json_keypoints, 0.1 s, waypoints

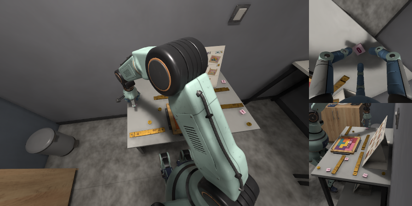R 451 293 48, 0 1 -100, 99 16 0, 47, tips 0 -32 147, 27 16 146, -28 16 146. Base. Camera 44 200 656, 52 -7 -85, -14 -99 0
{"arm": {"points": [450.5, 292.2, 168.3, 417.3, 288.0, 48.3, 483.9, 298.5, 48.4], "thumb": [0.0, -31.6, 146.5], "index": [27.2, 15.6, 146.3], "middle": [-27.8, 16.1, 146.4]}, "base": [0.0, 0.0, 0.000]}

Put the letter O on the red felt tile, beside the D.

{"arm": {"points": [444.6, 291.3, 140.8, 412.7, 286.0, 20.4, 478.8, 298.2, 21.1], "thumb": [0.0, -31.5, 146.5], "index": [27.1, 15.7, 146.2], "middle": [-27.9, 16.1, 146.3]}, "base": [0.6, -0.4, 0.000]}
